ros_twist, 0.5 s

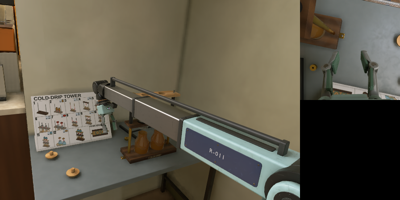R 893 90 912, -41 -10 -91, -24 97 0, 50. Camera -78 466 1433, 81 -50 -32, -50 -86 9

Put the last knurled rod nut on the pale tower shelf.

twist: {linear: {x: 0.052, y: -0.070, z: -0.073}, angular: {x: -0.09, y: 0.14, z: 0.68}}
gripper: {position: 0.050}
